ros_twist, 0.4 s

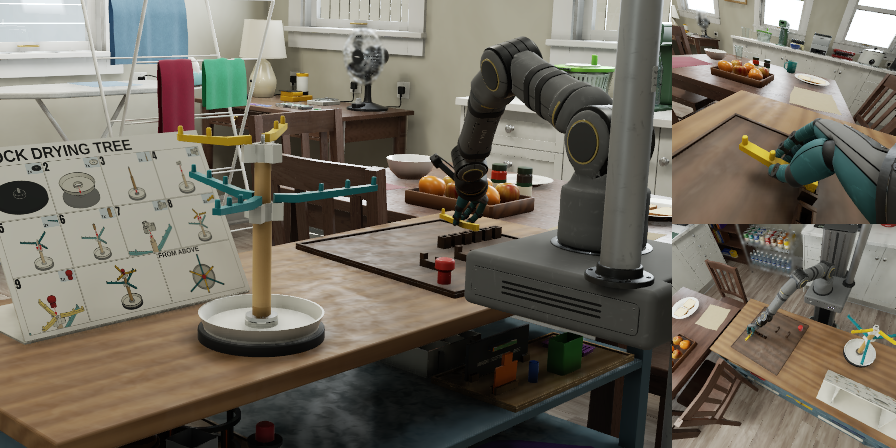R 590 -341 45, 54 -5 -84, -9 -100 0, 7, tips 13 31 104, 18 50 105, 3 50 106. Base. Camera -714 1361 495, 68 -70 -21, -71 -70 2

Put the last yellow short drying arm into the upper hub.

twist: {linear: {x: -0.001, y: -0.001, z: 0.038}, angular: {x: 0.00, y: 0.00, z: 0.00}}
gripper: {position: 0.000}
thumb: {thumb_x: 0.000, thumb_y: 0.000, thumb_z: 0.000}
index: {index_x: 0.000, index_y: 0.000, index_z: 0.000}
middle: {middle_x: 0.000, middle_y: 0.000, middle_z: 0.000}
cmd_vel: {linear: {x: 0.000, y: 0.000}, angular: {z: 0.000}}
